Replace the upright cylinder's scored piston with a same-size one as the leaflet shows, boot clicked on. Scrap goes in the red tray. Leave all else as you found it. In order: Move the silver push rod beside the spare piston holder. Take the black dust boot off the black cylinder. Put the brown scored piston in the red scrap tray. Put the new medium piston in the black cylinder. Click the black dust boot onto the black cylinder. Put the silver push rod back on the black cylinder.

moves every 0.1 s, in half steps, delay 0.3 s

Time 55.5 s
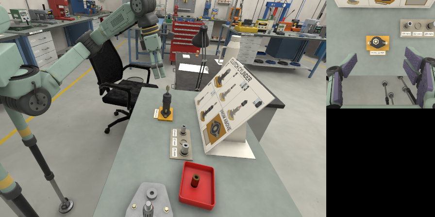C533 R500563418530595498494500400090e414549458

hold
hold
hold
hold
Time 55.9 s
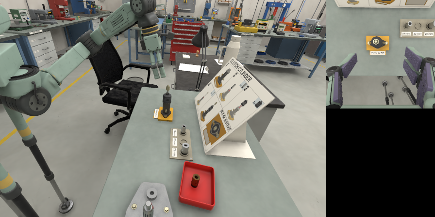C533 R500563418530595498494500400090e414549458

hold
hold
hold
hold
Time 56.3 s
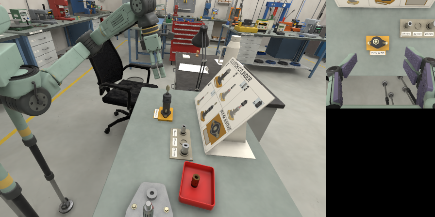C533 R500563418530595498494500400090e414549458

done
